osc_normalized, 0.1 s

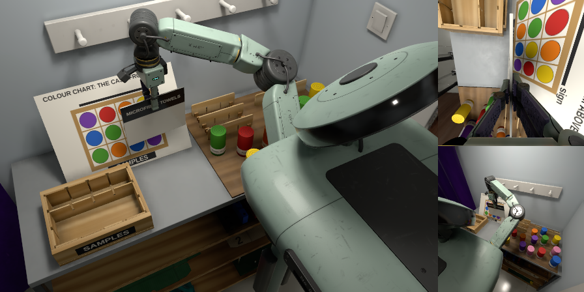R 670 200 1032, 4 0 -100, 100 7 4, 3. Base. Camera -128 406 1709, 60 -32 -73, -45 -89 2

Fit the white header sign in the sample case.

[-0.018, 0.185, -0.011, -0.006, 0.003, -0.012, 1.00, 0.000, 0.000, 0.000]
